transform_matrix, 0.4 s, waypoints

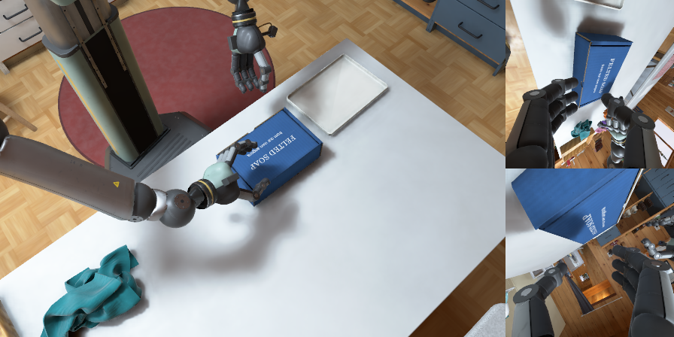R 624 -97 968, 14 90 -42, -83 34 45, 69, tips 0 -44 145, 23 42 147, 0 42 146, -23 43 146. L 489 86 982, 49 -39 -78, 82 -9 56, 35, tips 0 27 145, 23 -26 147, 0 -26 147, -23 -26 146. Base. Camera 941 -458 1841, -32 36 -88, 79 61 -4
right matrix: -0.543 -0.828 0.139 0.624 -0.287 0.338 0.896 -0.097 -0.789 0.447 -0.422 0.968; gripper: 0.069; thumb: 0.000 -0.044 0.145; index: 0.023 0.042 0.147; middle: 0.000 0.042 0.146; ring: -0.023 0.043 0.146
left matrix: 0.288 0.823 0.489 0.489 0.916 -0.087 -0.392 0.086 -0.280 0.561 -0.779 0.982; gripper: 0.035; thumb: 0.000 0.027 0.145; index: 0.023 -0.026 0.147; middle: 0.000 -0.026 0.147; ring: -0.023 -0.026 0.146
base: 0.000 0.000 0.000

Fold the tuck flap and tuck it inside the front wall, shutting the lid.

right matrix: -0.712 -0.689 0.132 0.600 -0.213 0.391 0.895 -0.151 -0.669 0.610 -0.426 1.011; gripper: 0.077; thumb: 0.000 -0.049 0.145; index: 0.023 0.047 0.147; middle: 0.000 0.047 0.146; ring: -0.023 0.047 0.146
left matrix: 0.190 0.873 0.449 0.512 0.918 0.004 -0.397 0.140 -0.348 0.488 -0.801 1.009; gripper: 0.045; thumb: 0.000 0.033 0.145; index: 0.023 -0.031 0.147; middle: 0.000 -0.032 0.147; ring: -0.023 -0.032 0.146
